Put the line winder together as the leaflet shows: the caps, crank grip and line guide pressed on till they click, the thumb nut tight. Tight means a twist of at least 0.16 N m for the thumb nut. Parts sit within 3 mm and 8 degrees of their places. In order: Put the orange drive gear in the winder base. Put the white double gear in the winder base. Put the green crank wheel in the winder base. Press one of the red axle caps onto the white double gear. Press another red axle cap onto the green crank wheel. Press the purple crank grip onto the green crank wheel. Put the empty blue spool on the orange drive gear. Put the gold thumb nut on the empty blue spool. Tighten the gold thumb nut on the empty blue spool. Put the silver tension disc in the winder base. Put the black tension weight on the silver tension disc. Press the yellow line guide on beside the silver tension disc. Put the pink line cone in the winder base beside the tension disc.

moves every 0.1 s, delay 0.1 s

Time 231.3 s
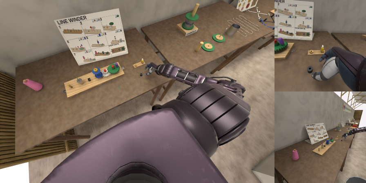C566 R516646357441581500500499600024t513514604i513564605m505537562r491534556l482533550e591590291 E470566

R483512500t500507499i501493499m500500498r500500498l500500498
R489515500t499501500i500498500m499500500r501500500l501500500
R495515500t500506499i500494499m500500499r500500499l500500499
R496514499t499498500i499503500m500500501r500500501l500500501
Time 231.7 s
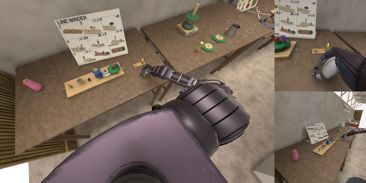C566 R511651357441581500500500600018t513518604i513560605m505537562r492534555l482533550e586597291 E470566

R497510499t500498500
R498508499
R499504500
R499502500
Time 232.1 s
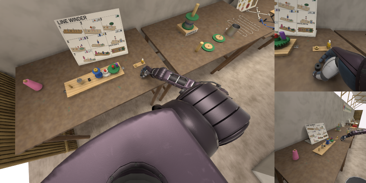C566 R510655357441581500500500600020t513516604i513562605m505537562r492534556l482533550e584599291 E470566

hold
hold
Rt500505500i500496500
hold
hold
